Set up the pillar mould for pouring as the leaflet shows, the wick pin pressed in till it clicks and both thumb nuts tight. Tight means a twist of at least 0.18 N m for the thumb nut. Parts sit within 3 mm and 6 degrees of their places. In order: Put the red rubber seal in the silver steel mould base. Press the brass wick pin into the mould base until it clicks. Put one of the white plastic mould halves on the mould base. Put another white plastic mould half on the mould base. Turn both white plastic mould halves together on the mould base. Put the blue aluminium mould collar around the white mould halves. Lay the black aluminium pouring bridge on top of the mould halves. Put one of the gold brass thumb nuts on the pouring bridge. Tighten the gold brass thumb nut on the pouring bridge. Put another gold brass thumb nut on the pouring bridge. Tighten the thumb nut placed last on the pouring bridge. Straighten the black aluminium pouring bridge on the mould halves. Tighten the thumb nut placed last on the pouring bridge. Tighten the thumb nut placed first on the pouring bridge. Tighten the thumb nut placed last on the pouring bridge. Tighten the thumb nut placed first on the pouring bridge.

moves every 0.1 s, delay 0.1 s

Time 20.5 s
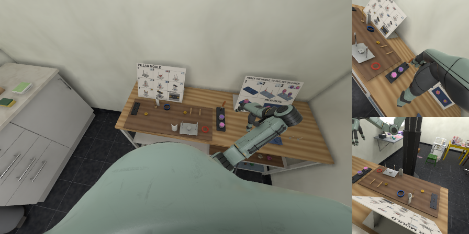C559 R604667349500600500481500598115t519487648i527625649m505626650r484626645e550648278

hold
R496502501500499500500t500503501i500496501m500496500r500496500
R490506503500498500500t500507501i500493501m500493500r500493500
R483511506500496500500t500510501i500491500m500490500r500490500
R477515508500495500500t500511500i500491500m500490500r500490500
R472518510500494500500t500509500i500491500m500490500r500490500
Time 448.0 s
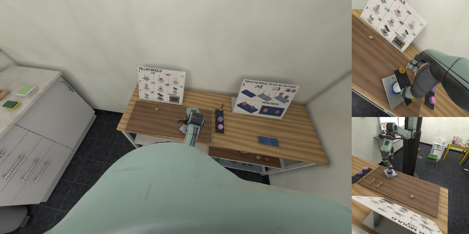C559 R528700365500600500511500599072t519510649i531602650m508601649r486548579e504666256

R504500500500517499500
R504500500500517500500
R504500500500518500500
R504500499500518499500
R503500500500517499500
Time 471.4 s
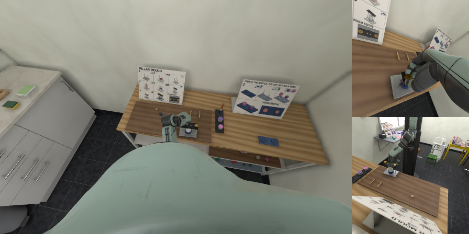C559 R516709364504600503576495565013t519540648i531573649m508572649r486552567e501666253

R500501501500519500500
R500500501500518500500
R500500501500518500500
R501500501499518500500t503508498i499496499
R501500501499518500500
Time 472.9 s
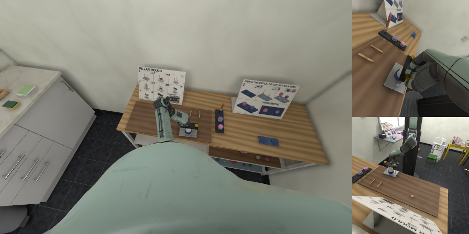C559 R516709364505600499597495478013t519540648i531573649m508572649r486552567e496660283

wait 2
Rt502507499i499497500m500499500
Rt501502500i500499500
Rt500500499i500501500m500501500
Rt500500499
Rt500499500i500501500m500502500
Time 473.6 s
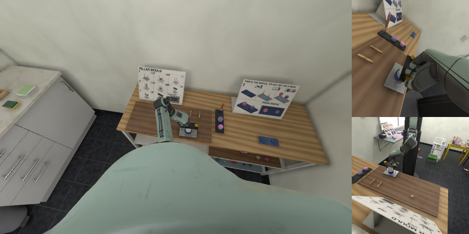C559 R516709364505600499597495477015t519538648i531573650m508572649r486552567e496660283

Ri500501500
Rt500498500i500503500m500503500
Rt501493500i500507500m500507500r500499504
Rt501492500m500508501r500499506
Rt500495500i500505500r500499506
Rr500499506
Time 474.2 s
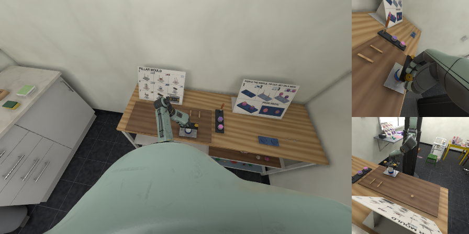C559 R516710364505600499597495477029t520531648i531580649m508580649r486551571e496660283

Rm501501500r500499506
Rr500498505
R500500500500497500500r500499503
R500500500500494500500
R500500500500490500500
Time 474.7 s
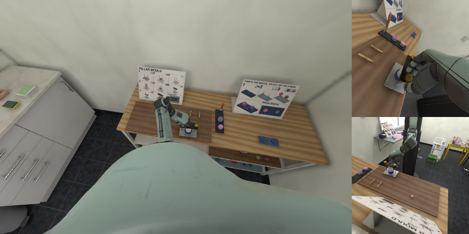C559 R516710364505600499598495479034t519530648i531582649m508582650r487548579e496660282

R500499500500486500500
R500499500500483500500
R500500499500481500500
R501500499500480500500
R501500499500481500500
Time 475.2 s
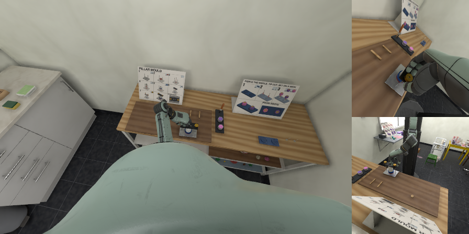C559 R516709364505600500600495507034t519530648i531582649m509582650r487549579e497662274

R500500500501481500500
R500500500501481500500
R500499499500481500500
R500499499500481500500
R500500500501481500500
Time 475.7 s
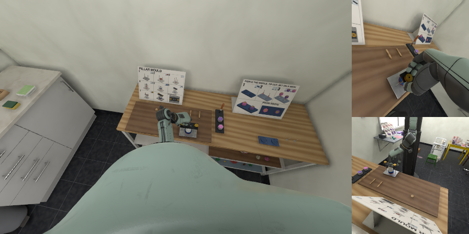C559 R516709364505600501590495543034t519530648i531582649m509582650r487549579e500665262

R500500500501481500500
R500500499500480500500
R500500499500481500500
R500500500501481500500
R501501500501481501500
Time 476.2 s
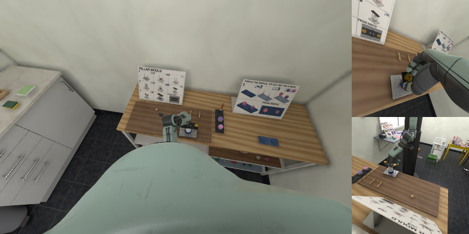C559 R516709364504600502568496573034t519530648i531582649m509582650r487549579e501666253

R501500499500481501500
R501500499500481500500
R501500500501481500500
R500500500500481500500
R500500500500481500500
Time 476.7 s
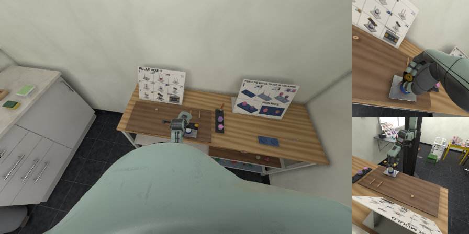C559 R516709364502600504537495593034t519530648i531582649m509582650r487549579e502666247

R501500500500481500500
R501501499500481501500
R500500500500481501500
R500500500500481500500
R501500500500481500500
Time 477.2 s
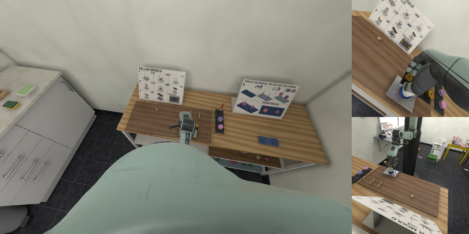C559 R516709364501600504500496600034t519530648i531582649m509582650r487549579e502666248

R501499500500481500500
R501500500500480500500
R501500500500480500500
R500500500499481500500
R500500500499481500500
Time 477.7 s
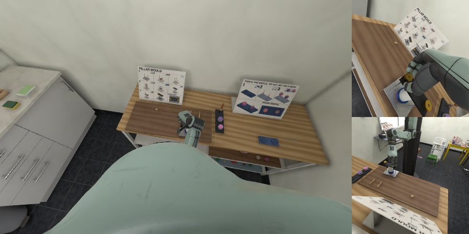C559 R516709365500600505463495593034t519530648i531582649m509582650r487549579e504666255

R500500501499481501500
R501500501499481501500
R500500501500481500500
R500500501500481500500
R501500501499481500500
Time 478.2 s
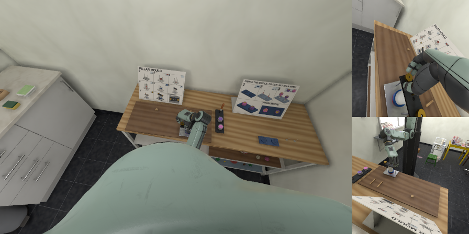C559 R516709365498600504432496573034t519530648i531582649m509582650r487549579e509664265

R501500501499481500500
R500500501500481500500
R500500500500481500500
R500500500499481500500
R500500501499481500500
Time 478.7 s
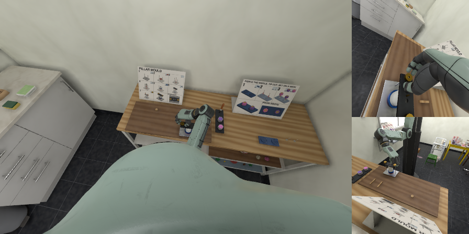C559 R516709365497600503410496544033t519530648i531582649m509582650r487549579e514661276

R500500501499481500500
R500500500499481500500
R500500500500481500500
R500499501500482501500
R500499501499484500500
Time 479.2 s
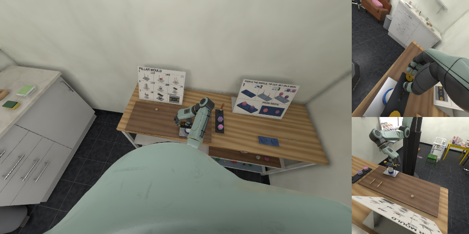C559 R516709365497600501400496508033t519530648i531582649m509582650r487549579e518657287

R500500500499489500500
R500500500500493500500
R500499500500496500500
hold
hold
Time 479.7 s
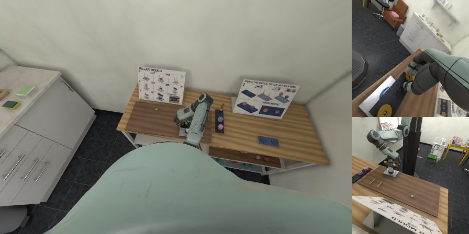C559 R516709365496600500401496488033t519530648i531582649m509582650r487549579e519654293

hold
R500502500
R500503500
hold
Rt500499501
hold
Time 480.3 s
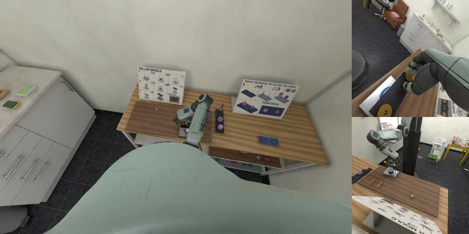C559 R516709365496600500401496488033t519530648i531582649m509582650r487549579e519653294

hold
Rt500502500i500498500m500497500
Rt500505500i500494500m500493500
Rt500509500i500491500m500491500
Rt500511500i499491500m500495500
Rt500505500i499501500m500501500
Rt500502499i499499499m499498499
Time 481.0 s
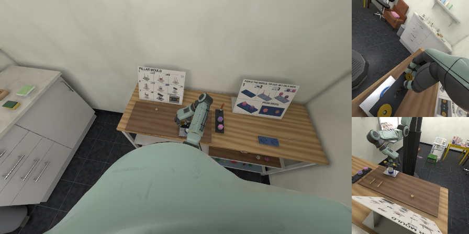C559 R516709365496600500401496488021t519536649i531576650m509576650r487549579e519653294

Rt501505498i499497499m499496499r500500498
Rt501509497i499494499m500493498r500500496
R499502499500502500500m500494498
R500502499500504500500t501510497i499494498r500500497
R500502499500508500500r500500497
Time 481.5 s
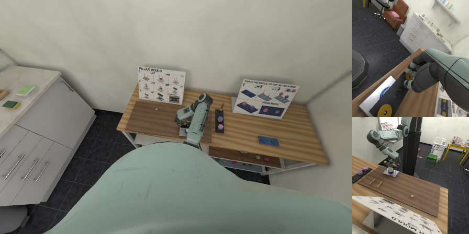C559 R516709365496600500401496489020t519536648i530576650m508575650r487549576e519654293

R500502500500513501500r500500497
R500502499500516501500t502510498i500495499r500501497
R500502499500518500500r500501497
R500502500500520500500
R500502500500520500500r500501497
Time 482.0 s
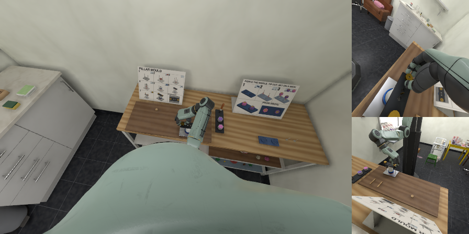C559 R516709365496600501401496513019t517537648i531575650m508575650r487549571e517657286

R500502499501520500500
R500502499501520500500
R500502499500520501500t504509498r500501499
R500502499500520501500
R500502499500520500500
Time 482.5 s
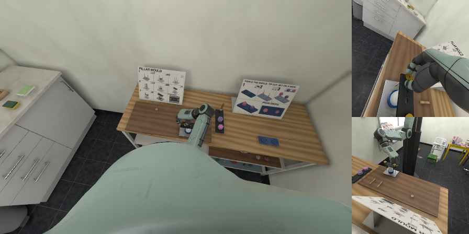C559 R516709365497600502413496549019t517537648i531575650m508575650r486551568e514662275

R500502499501520500500
R500502499501520500500
R500502499500520500500
R500502500500520500500
R500502500501520500500
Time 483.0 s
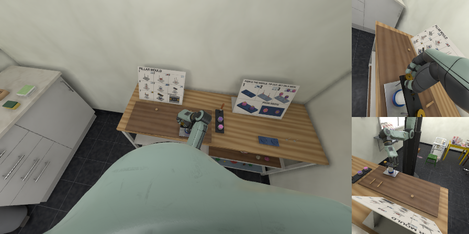C559 R516709365498600503436496577019t518537648i531575650m508575650r486551568e509664264

R500502499501521500500t505509498
R499502500500520500500t501507498m500496499
R498502500500520500500i499496499
R498502500501520500500
R499502500501520499500
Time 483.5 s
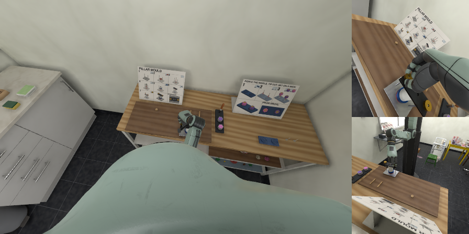C559 R516709365499600504470496595013t519540647i531573649m508571649r486551568e504666254

R499502500500520499500
R498502500500519500500
R498501500501519500500t502507499
R499502500501520500500
R499502500500520500500
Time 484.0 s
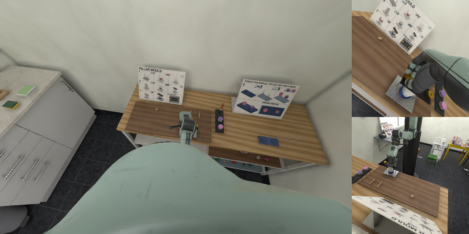C559 R516709365501600504506496600013t518540647i531573649m508571649r486551568e502666248

R499502501500520500500t502507498i499496499m500497499
R499502501500519499500
R499502501500519499500
R499503501500520500500t502508498
R499503501500520500500
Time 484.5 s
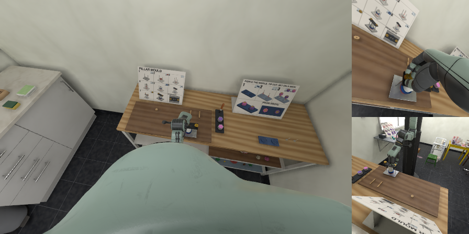C559 R516709364503600504542495590013t518540648i531574650m508571649r486551568e502666247

R499503501500519500500
R499503502499519500500
R499502502499520500500
R500502502500520500500m500497499
R500502502500519500500i499495499
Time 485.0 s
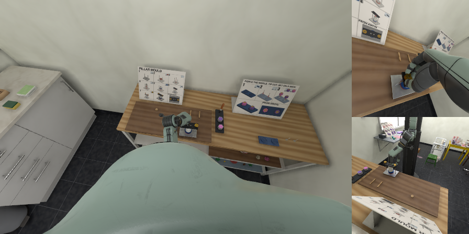C559 R516709364504600503573495568012t518541647i531574650m508571649r486551568e501666254

R500502502499519500500
R500502502499519500500
R500502502500519500500
R500502502500520500500
R500501502499520500500
